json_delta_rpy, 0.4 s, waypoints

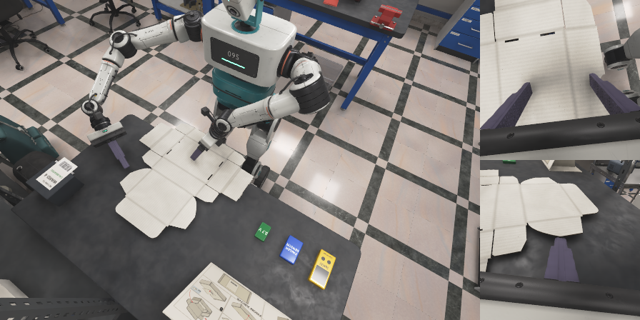R 618 -213 26, 36 81 -47, 91 -41 0, 0. L 381 -5 16, 7 -43 -90, -99 4 -10, 112. Base. Camera 809 375 847, -48 -22 -85, -50 86 6

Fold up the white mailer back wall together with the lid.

{"right": {"position": {"x": 2.0, "y": -2.0, "z": -3.6}, "rotation": {"roll": 0.1, "pitch": 0.1, "yaw": -0.5}}, "left": {"position": {"x": -4.1, "y": 0.0, "z": -4.6}, "rotation": {"roll": -0.2, "pitch": -10.9, "yaw": -0.4}}, "base": {"forward": 0.1, "left": 0.0, "turn_left": 0.0}}
